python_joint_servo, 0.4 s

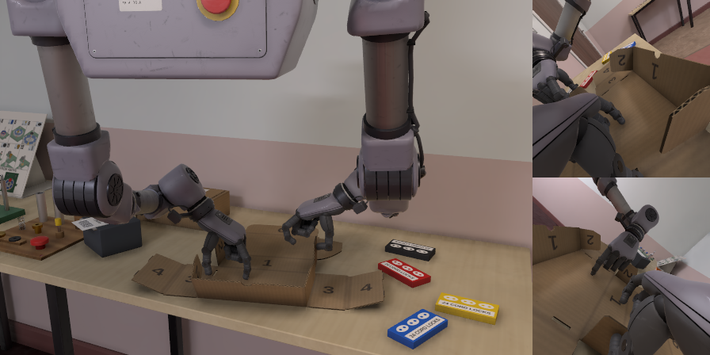R joints 19 4 50 -125 78 72, 463 -84 52, 0 21 -98, 1 98 21, 28, tips 15 17 109, 24 77 110, 5 44 74, -11 40 66, -27 38 59. L joints 4 1 69 -140 77 80, 382 80 16, 0 -1 -100, -1 100 -1, 50, tips 17 -2 124, 24 -89 125, 5 -44 70, -11 -40 63, -27 -38 56. Torso joints 587. Base. Camera -650 -213 533, 94 19 -27, 19 -98 -1
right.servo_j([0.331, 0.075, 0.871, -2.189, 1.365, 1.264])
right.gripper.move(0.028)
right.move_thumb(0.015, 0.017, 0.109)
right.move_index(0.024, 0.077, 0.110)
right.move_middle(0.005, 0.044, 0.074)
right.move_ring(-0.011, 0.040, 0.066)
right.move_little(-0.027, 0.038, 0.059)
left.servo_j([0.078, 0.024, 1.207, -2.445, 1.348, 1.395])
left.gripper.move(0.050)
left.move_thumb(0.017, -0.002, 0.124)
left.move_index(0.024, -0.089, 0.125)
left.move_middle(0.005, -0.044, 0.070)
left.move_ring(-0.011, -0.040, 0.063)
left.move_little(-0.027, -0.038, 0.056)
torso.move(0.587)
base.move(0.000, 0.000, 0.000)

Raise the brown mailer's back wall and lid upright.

right.servo_j([0.348, 0.084, 0.875, -2.230, 1.385, 1.290])
right.gripper.move(0.029)
right.move_thumb(0.016, 0.017, 0.108)
right.move_index(0.023, 0.077, 0.110)
right.move_middle(0.005, 0.044, 0.075)
right.move_little(-0.027, 0.038, 0.060)
left.servo_j([0.073, 0.022, 1.233, -2.465, 1.370, 1.408])
left.gripper.move(0.000)
left.move_thumb(0.018, -0.042, 0.119)
left.move_index(0.021, -0.052, 0.115)
left.move_middle(0.005, -0.044, 0.067)
left.move_ring(-0.011, -0.041, 0.061)
left.move_little(-0.027, -0.039, 0.054)
